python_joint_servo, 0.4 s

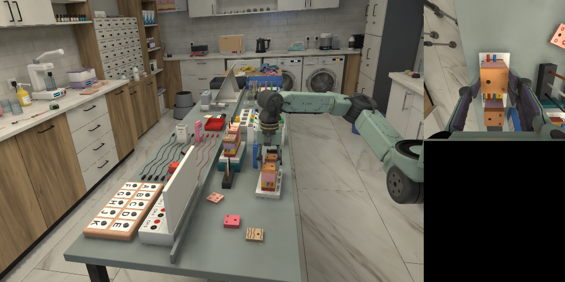R joints 52 107 -73 108 -69 100 -55, 666 45 118, 0 0 -100, 90 44 0, 49. Torso joints 617. Base. Camera 172 870 631, 63 -67 -39, -75 -66 -6
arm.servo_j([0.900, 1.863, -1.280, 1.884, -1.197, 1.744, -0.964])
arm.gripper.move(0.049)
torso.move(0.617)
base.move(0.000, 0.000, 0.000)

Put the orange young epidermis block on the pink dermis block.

arm.gripper.move(0.062)
